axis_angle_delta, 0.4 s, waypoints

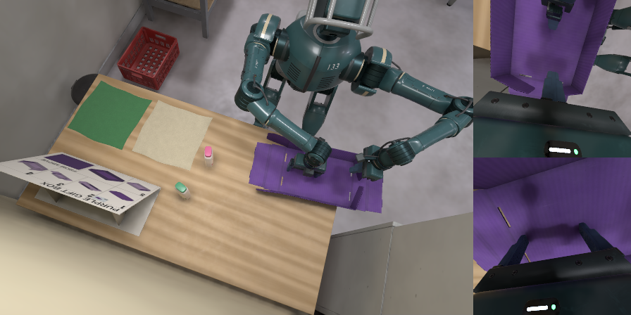R 449 97 835, 0 0 -100, -11 99 0, 101. L 413 260 924, 3 -25 -97, -99 -11 -1, 0. Base. Camera 867 -98 1883, -34 -6 -94, -32 94 5

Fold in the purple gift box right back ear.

right position: 0.0 -0.1 -0.6; rotation: 0.41 0.89 -0.18 0.5; gripper: 9.0
left position: 0.2 0.0 -0.2; rotation: 0.21 -0.14 -0.97 4.1; gripper: 1.5
base: 0.0 0.0 0.0
